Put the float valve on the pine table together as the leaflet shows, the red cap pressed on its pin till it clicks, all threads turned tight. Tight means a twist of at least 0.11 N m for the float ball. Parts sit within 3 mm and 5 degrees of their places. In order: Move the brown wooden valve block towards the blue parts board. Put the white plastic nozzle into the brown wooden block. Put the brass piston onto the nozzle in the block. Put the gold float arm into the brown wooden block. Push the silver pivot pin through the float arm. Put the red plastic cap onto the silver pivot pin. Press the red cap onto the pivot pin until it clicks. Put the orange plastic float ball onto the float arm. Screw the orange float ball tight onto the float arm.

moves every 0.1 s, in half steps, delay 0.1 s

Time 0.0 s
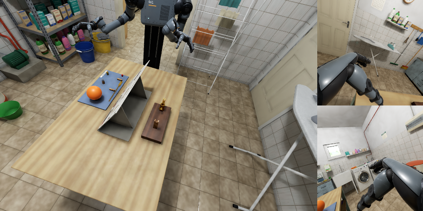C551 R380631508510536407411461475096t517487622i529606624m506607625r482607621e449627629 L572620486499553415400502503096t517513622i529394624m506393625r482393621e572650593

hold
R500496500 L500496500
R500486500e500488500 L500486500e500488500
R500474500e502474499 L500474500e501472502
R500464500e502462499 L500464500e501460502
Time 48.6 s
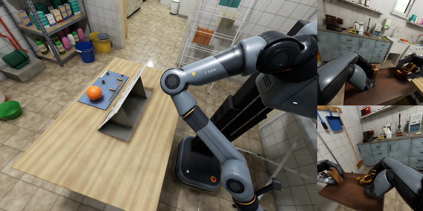C551 R614627231576565490486501401020t517526623i525562624m506563624r486543556e532578333 L652626226425565510514500599018t517471623i525437624m506437624r486457556e727606328

B500500555
B500500550
B500500544
B500500538
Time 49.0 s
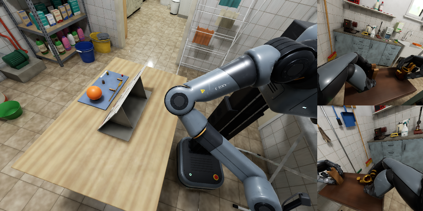C551 R632627227576565502501501400020t517526623i525562624m506563624r486543556e534578315 L670626228424565499499500600018t517471623i525437624m506437624r486457556e729606340

B500500532
L497496503 B500500526
B500500520
R497496503 B500500514
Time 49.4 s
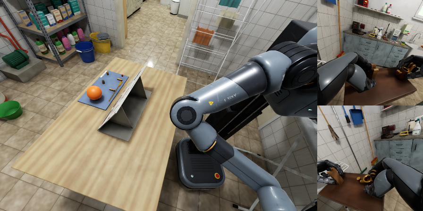C551 R642627226576565508510501400020t517526623i525562624m506563624r486543556e537578305 L679626230424565492490500600018t516471623i525437624m506437624r486457556e729606346

L497494503 B500500508
R498494504 B501500502
R498494504 B503500498
B506500495
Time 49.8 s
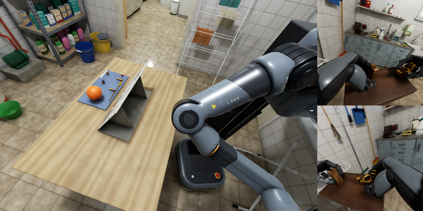C551 R643626225576565509511501401020t517526623i525562624m506563624r486543556e537577303 L681626230424565491489501599018t516471623i525437624m506437624r486457556e728606347

B509500491
B513500488
B517500487
B520500485
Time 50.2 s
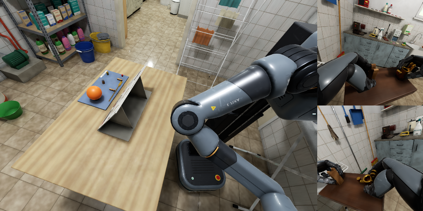C551 R640626220576565507508501400020t517526623i525562624m506563624r486543556e537577301 L677626224424565493492501600018t516471623i525437624m506437624r486457556e729606339

B523499482
B526499479
L498494501 B530499479
B533499478
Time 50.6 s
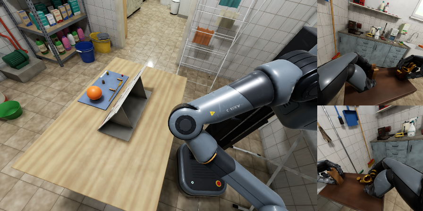C551 R633626210576565502502501400020t517526623i525562624m506563624r486543556e535577297 L670626211424565498498501600018t516471623i525437624m506437624r486457556e729606323

R498498501500500500500 B536499474
B539499471
B542499469
B544498467
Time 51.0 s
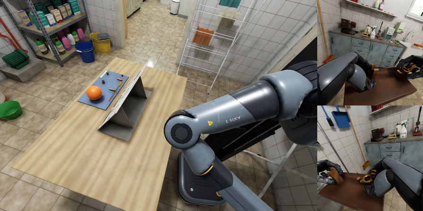C551 R622627195576565495493501400020t517526623i525562624m506563624r486543556e532577290 L659626193424565505507501600018t516471623i525437624m506437624r486457556e727606300

B547498465
B550498464
B552498463
L500496500 B555498460
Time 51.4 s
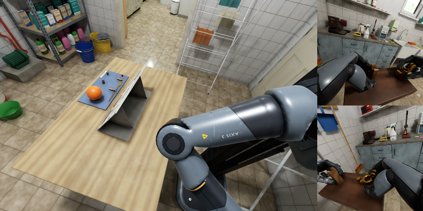C551 R605627178575565487482501402020t517526623i525562624m506563624r486543556e527577283 L642626171425565513518501598018t516471623i525437624m506437624r486457556e722606270

B557498458
B559497456
B561497454
R498496504499500498500 B564497454
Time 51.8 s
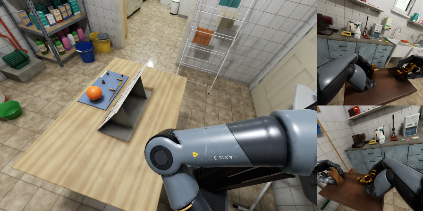C551 R583627160572565476469501405020t517526623i525562624m506563624r486543556e520577275 L619626148427565523531501595018t516471623i525437624m506437624r486457556e711606235

B566497454
B567497451
B569497450
Rt503533487 B569496449
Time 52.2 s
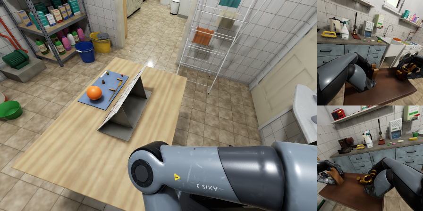C551 R556627142568564466455500411020t517526623i525562624m506563624r486543556e510578266 L590626125432565534545500589018t516471623i525437624m506437624r486457556e694606197

B570496447
B572496447
B574496448
B575496446
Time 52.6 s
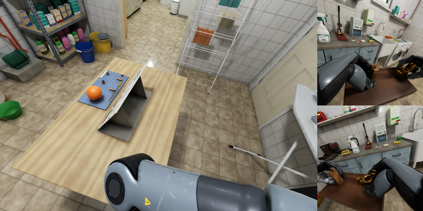C551 R524627129562564455440500420020t516526623i525562624m506564624r486543556e499578258 L555626107438565545559501581018t516471623i525437624m506437624r486457556e669606161

B575496445
B575496445
B575496445
B576496444
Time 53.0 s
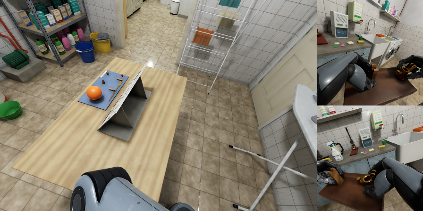C551 R488627121553564445428501431020t516526623i525562624m506564624r486543556e486578252 L515626094447565555572500570018t516471623i525437624m506437624r486457556e637606128

B576495444
B575495445
B576496446
B575496447
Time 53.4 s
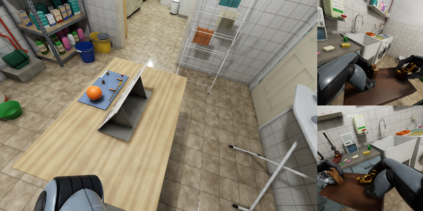C551 R451627119543564437417501445020t516526623i525562624m506564624r486543556e472578249 L473626088457565563583500556018t516471623i525437624m506437624r486457556e599606100

R503494503 L503494503 B575496446
B573496446
B573496448
B572496448
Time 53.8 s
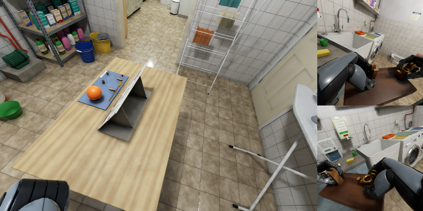C551 R416627123531564430409501460020t516526623i525562624m506564624r486543556e458578248 L431626089468565569591500541018t516471623i525437624m506437624r486457556e558606080

B571496449
B570496450
B568496452
B566497454
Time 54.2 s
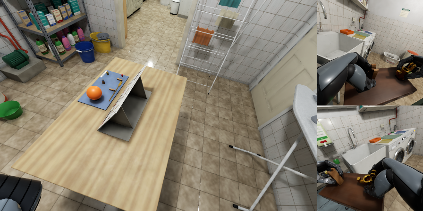C551 R383627133520564426403501475020t516526623i525562624m506564624r486543556e445578249 L393626097480565574597500526018t516471623i525437624m506437624r486457556e516606067

B565497455
B563497456
B561497457
B558497460
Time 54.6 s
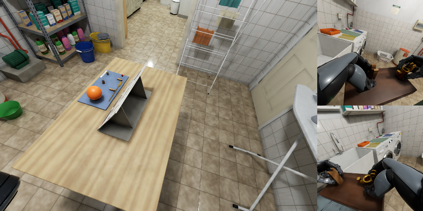C551 R355627146509564424401501489020t516526623i525562624m506564624r486543556e434578252 L360626109491565576599500511018t516471623i525437624m506437624r486457556e477606062

B556498462
B554498464
B552498466
B549498466
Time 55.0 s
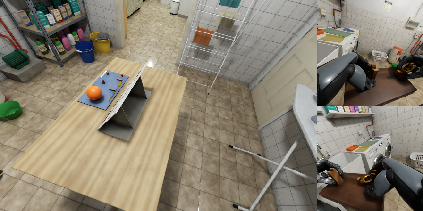C551 R333627161499564424400501502020t516526623i525562624m506564624r486543556e424578256 L333626123500565576600501499018t516471623i525437624m506437624r486457556e443606061

B546499469
B544499471
B541499473
B537499474
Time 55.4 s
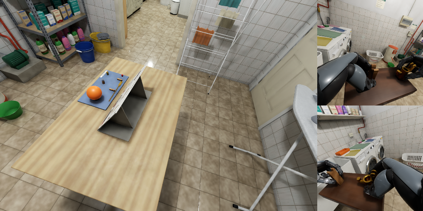C551 R316627175491564424401501512020t516526623i525562624m506564624r486543556e417578260 L312626137508565576599500489018t516471623i525437624m506437624r486457556e416606064

Rt505533487i499485495 B535500477
B532500479
L503494497 B529500480
B526500481
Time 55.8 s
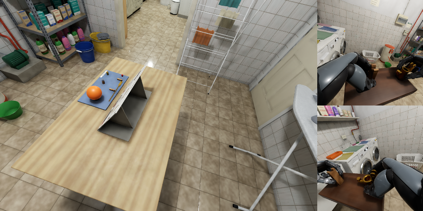C551 R305627185486564425402501519020t517527623i525562625m506564624r486543556e411578263 L298626148513565575598500482018t516471623i525437624m506437624r486457556e397606068

R505496496 B523500484
B519500486
B516500488
B513500489
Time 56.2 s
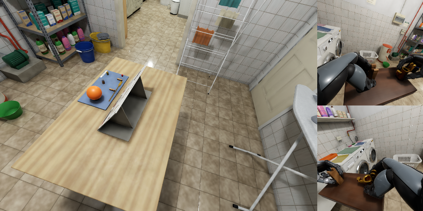C551 R298627192483564425403501523020t517527623i525562625m506564624r486543556e407578265 L290626155516565574598500478018t516471623i525437624m506437624r486457556e385606071

R504494499 B509500491
L504494499t507469488i499514495m500517491 B505500494
hold
B503500495
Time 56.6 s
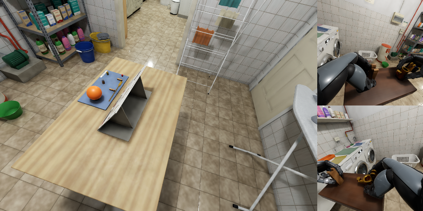C551 R296627194482564426403501524020t517527623i525562625m506564624r486543556e406578266 L288626157518565574597500477018t517471623i525437624m506437624r486457556e382606072

B508500492
R502496499 B515500487
B522500482
B528500478
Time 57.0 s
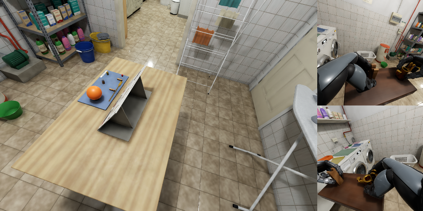C551 R293626200479564426404500528020t517527623i525563625m506564624r486543556e405578268 L283626163520565573596501473018t517471623i525437624m506437624r486457556e373606075

B533499474
B539499469
B544499465
R501496502 B549499461
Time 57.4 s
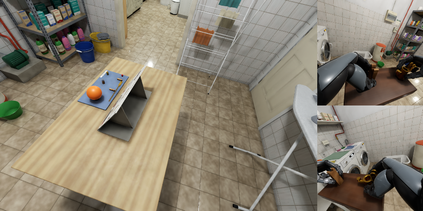C551 R283626215472564429407500537020t517527623i525563625m506564624r486543556e401578273 L269626180527565571593501464018t517471623i525437624m506437624r486457556e351606084

R500498503 L498496504 B554498456
B559497451
B561497449
B564497448
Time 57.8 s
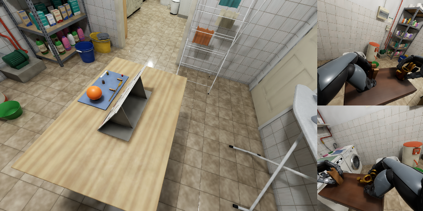C551 R270627242462564434413500550020t517527623i525563625m506564624r486543556e396578281 L252626208537565566587500451018t517471623i525437624m506437624r486457556e318606101

B567497446
B570496443
L501496502500500500500 B571496442
B573496441
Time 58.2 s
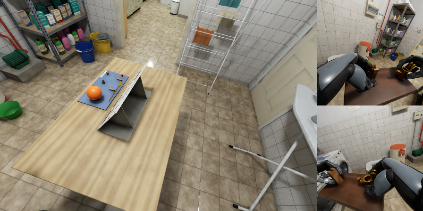C551 R260627274451564441423500564020t517527623i525563625m506564624r486543556e391578291 L237626245548565559577501436018t517471623i525437624m506437624r486457556e283606128

B572496442
B572496442
B572496442
Lt505469487 B570496443
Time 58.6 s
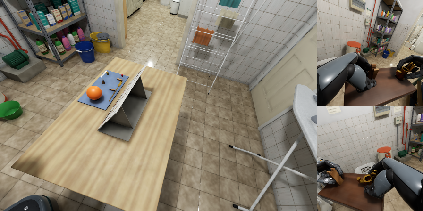C551 R256627310441564451436500577020t517527623i525563625m506564624r486543556e387578303 L227626285558565549564501423018t517471623i525437624m506437624r486457556e253606161

B567496445
B565496448
B563497450
B559497453
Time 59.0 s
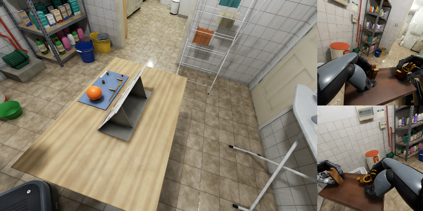C551 R258627343434564461450500586020t517527623i525563625m506564624r486543556e387578314 L226626323566565539551500414018t517471623i525437624m506437624r486457556e230606197

B554497457
B550497460
B546498464
B540498469
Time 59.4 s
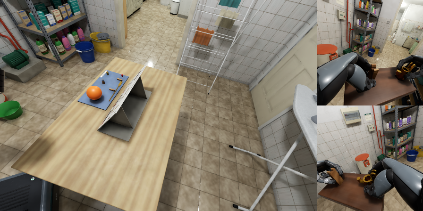C551 R264627368430564470461501592020t517527623i525563625m506564624r486543556e387578322 L229626352570565530539500408018t517471623i525437624m506437624r486457556e217606226

L501494494 B534499474
B528499479
R501494492 B522499484
B516499489
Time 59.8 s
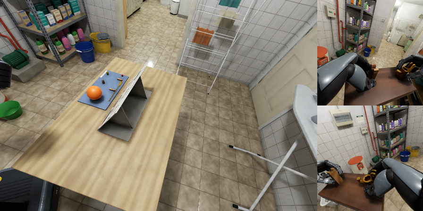C551 R268627382428564475468501595020t517527623i525563625m506564624r486543556e388578327 L233626369572565525532500405018t517471623i525437624m506437624r486457556e211606244

R499494493 B510499494
hold
hold
hold
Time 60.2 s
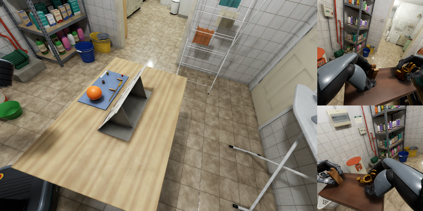C551 R268627384427564476469501595020t517527623i525562625m506564624r486543556e388578329 L232626371572565524532500405018t517471623i525437624m506437624r486457556e210606247

hold
hold
L500496500
hold
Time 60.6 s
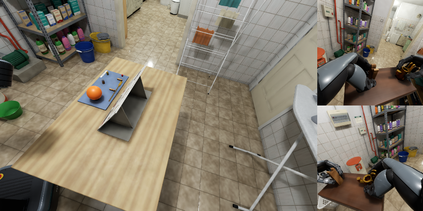C551 R269627384427564476469500595020t517527623i525563625m506564624r486543556e388578329 L233626371572565524531500405018t517471623i525437624m506437624r486457556e210606247

hold
L499494496 B500500500
B503500498
R502496499 B509500492
